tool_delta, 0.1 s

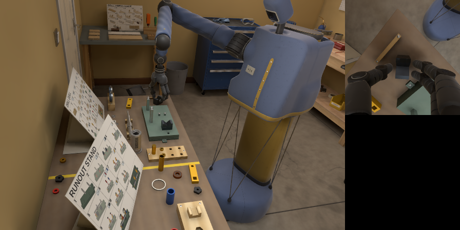R -26 798 1465, 0 100 1, 79 1 -61, 48, tips 0 -36 177, 15 34 178, -15 34 178. Base. Camera 845, 4 53 84, 100 -8 0

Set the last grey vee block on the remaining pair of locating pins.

R500500516500500500499t500500500i500500500m500500500 B500500500
